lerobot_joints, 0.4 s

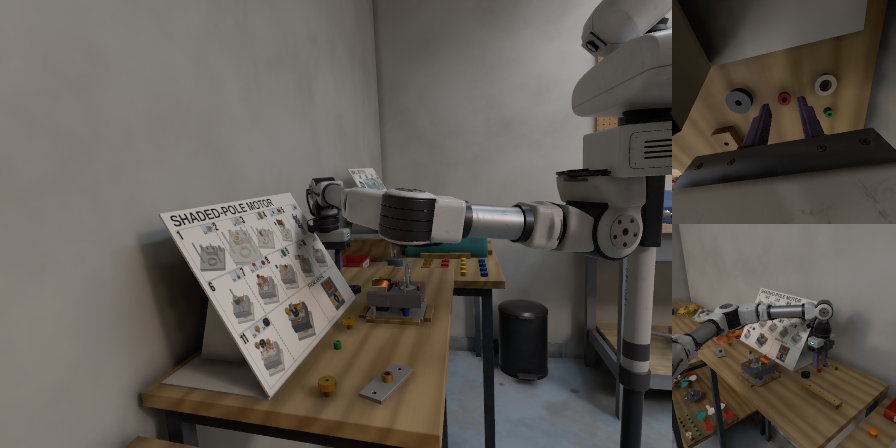R joints -31 98 85 83 83 96 37, 809 -111 39, 0 0 -100, 100 0 0, 37. Torso joints 549. Base. Camera 470 806 304, 32 -94 -13, -95 -31 -7
{"j1.pos": -30.8, "j2.pos": 98.0, "j3.pos": 85.3, "j4.pos": 82.7, "j5.pos": 82.6, "j6.pos": 95.8, "j7.pos": 37.2, "grip.pos": 33, "t1.pos": 549.3, "forward.pos": 0.0, "left.pos": 0.0, "turn_left.pos": 0.0}

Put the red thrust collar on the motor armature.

{"j1.pos": -31.5, "j2.pos": 96.7, "j3.pos": 86.1, "j4.pos": 84.0, "j5.pos": 83.8, "j6.pos": 94.0, "j7.pos": 36.7, "grip.pos": 33, "t1.pos": 549.3, "forward.pos": 0.0, "left.pos": 0.0, "turn_left.pos": 0.0}
